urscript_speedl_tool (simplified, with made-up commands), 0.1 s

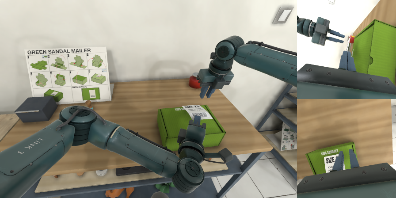R 238 334 460, -3 98 21, 99 0 12, 18. L 172 354 335, 39 7 92, 0 100 -8, 0. Base. Head 4 38. Camera 496, 0 61 79, 100 0 0

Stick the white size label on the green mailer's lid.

right: speedl(in_tool([-0.094, -0.193, 0.050, 0.00, 0.00, 0.00]), a=5)
right: rq_move(213)
left: speedl(in_tool([0.000, 0.056, -0.005, 0.00, 0.00, 0.00]), a=5)
left: rq_move(255)
set_base([0.000, 0.000, 0.00])
set_head([0.00, 0.00])
